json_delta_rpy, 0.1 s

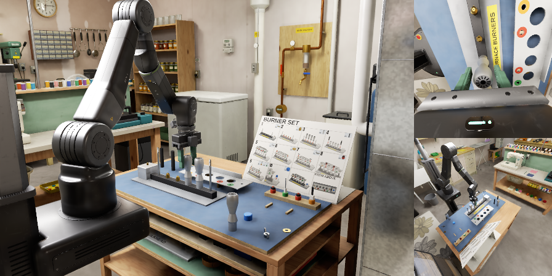R 519 90 128, 0 0 -100, 100 -6 0, 48. Base. Camera -365 -853 524, 71 67 -22, 68 -73 -2

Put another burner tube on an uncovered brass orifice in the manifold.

{"arm": {"position": {"x": 0.5, "y": 0.1, "z": 10.2}}}
